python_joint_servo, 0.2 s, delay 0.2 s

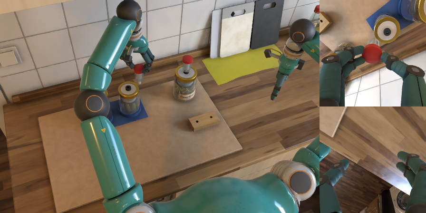R joints 154 98 -88 102 -62 115 -96, 423 -358 200, 0 0 -100, 72 -69 0, 93, tips 0 -56 146, 12 54 146, -12 55 146. L joints 154 47 -94 52 -58 103 99, 601 103 237, 6 -10 -99, 52 85 -6, 28, tips 0 23 144, 12 -23 146, -12 -22 146. Torso joints 326. Base. Camera -211 270 1021, 61 -19 -77, -27 -96 2
right.servo_j([2.695, 1.718, -1.532, 1.778, -1.081, 2.009, -1.668])
right.gripper.move(0.093)
right.move_thumb(0.000, -0.056, 0.146)
right.move_index(0.012, 0.054, 0.146)
right.move_middle(-0.012, 0.055, 0.146)
left.servo_j([2.691, 0.821, -1.642, 0.912, -1.015, 1.798, 1.731])
left.gripper.move(0.028)
left.move_thumb(0.000, 0.023, 0.144)
left.move_index(0.012, -0.023, 0.146)
left.move_middle(-0.012, -0.022, 0.146)
torso.move(0.326)
base.move(0.000, 0.000, 0.000)

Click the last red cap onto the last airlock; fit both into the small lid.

right.move_index(0.012, 0.055, 0.147)
left.servo_j([2.671, 0.824, -1.652, 0.812, -1.046, 1.829, 1.625])
left.gripper.move(0.013)
left.move_thumb(0.000, -0.010, 0.127)
left.move_index(0.012, 0.005, 0.135)
left.move_middle(-0.012, 0.006, 0.134)
